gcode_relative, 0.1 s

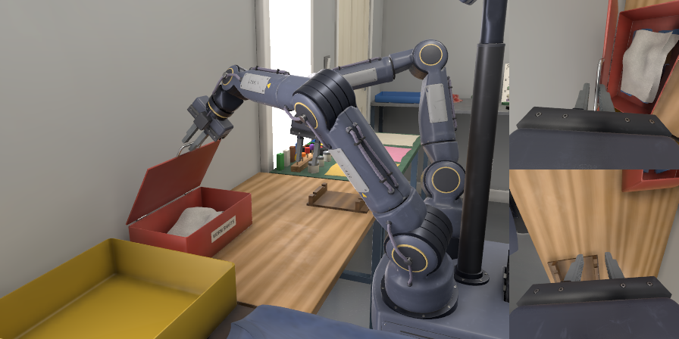R 449 -180 182, 14 0 -99, 99 1 14, 40. L 655 122 286, 71 0 -71, -71 0 -71, 17. Camera -61 1112 560, 45 -85 -28, -89 -46 -4

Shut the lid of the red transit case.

T1 G91 G1 X0.0 Y0.1 Z0.0
T2 G91 G1 X-4.2 Y0.0 Z-2.3 A0.0 B0.0 C0.0 S16.9
